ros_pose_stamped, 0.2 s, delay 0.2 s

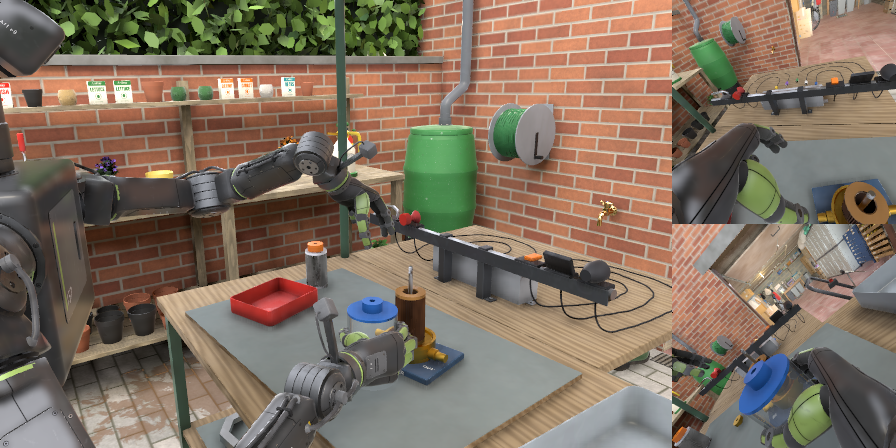R 537 2 135, 21 96 -18, 98 -21 0, 75, tips 15 1 124, 21 91 125, 3 92 125, -13 93 122, -28 91 109. L 628 207 236, 24 -24 -94, -72 -69 -1, 82, tips 15 2 125, 24 -95 125, 7 -95 126, -10 -40 66, -21 -39 59. Base. Camera 255 -746 540, 28 92 -26, 96 -29 -3
right_pose: {position: {x: 0.5369, y: 0.0017, z: 0.1353}, orientation: {x: -0.596, y: -0.482, z: -0.499, w: 0.405}}
right_gripper: {position: 0.0755}
right_thumb: {thumb_x: 0.0150, thumb_y: 0.0014, thumb_z: 0.1241}
right_index: {index_x: 0.0213, index_y: 0.0914, index_z: 0.1255}
right_middle: {middle_x: 0.0033, middle_y: 0.0924, middle_z: 0.1252}
right_ring: {ring_x: -0.0125, ring_y: 0.0934, ring_z: 0.1216}
right_little: {little_x: -0.0278, little_y: 0.0913, little_z: 0.1085}
left_pose: {position: {x: 0.6275, y: 0.2069, z: 0.2361}, orientation: {x: 0.906, y: -0.386, z: 0.161, w: 0.066}}
left_gripper: {position: 0.0816}
left_thumb: {thumb_x: 0.0154, thumb_y: 0.0017, thumb_z: 0.1248}
left_index: {index_x: 0.0240, index_y: -0.0947, index_z: 0.1254}
left_middle: {middle_x: 0.0068, middle_y: -0.0950, middle_z: 0.1256}
left_ring: {ring_x: -0.0100, ring_y: -0.0405, ring_z: 0.0657}
left_little: {little_x: -0.0211, little_y: -0.0393, little_z: 0.0591}
base: {forward: 0.0000, left: 0.0000, turn_left: 0.000}

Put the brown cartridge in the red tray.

right_pose: {position: {x: 0.5367, y: 0.0012, z: 0.1358}, orientation: {x: -0.596, y: -0.482, z: -0.499, w: 0.405}}
right_gripper: {position: 0.0605}
right_thumb: {thumb_x: 0.0153, thumb_y: 0.0345, thumb_z: 0.1212}
right_index: {index_x: 0.0219, index_y: 0.0745, index_z: 0.1255}
right_middle: {middle_x: 0.0031, middle_y: 0.0834, middle_z: 0.1243}
right_ring: {ring_x: -0.0124, ring_y: 0.0880, ring_z: 0.1219}
right_little: {little_x: -0.0268, little_y: 0.0884, little_z: 0.1094}
left_pose: {position: {x: 0.6408, y: 0.1172, z: 0.2308}, orientation: {x: 0.875, y: -0.451, z: 0.156, w: 0.079}}
left_gripper: {position: 0.0822}
left_thumb: {thumb_x: 0.0155, thumb_y: 0.0022, thumb_z: 0.1244}
left_index: {index_x: 0.0239, index_y: -0.0949, index_z: 0.1254}
left_middle: {middle_x: 0.0067, middle_y: -0.0960, middle_z: 0.1254}
left_ring: {ring_x: -0.0101, ring_y: -0.0412, ring_z: 0.0657}
left_little: {little_x: -0.0214, little_y: -0.0393, little_z: 0.0585}
base: {forward: -0.0001, left: 0.0000, turn_left: 0.000}
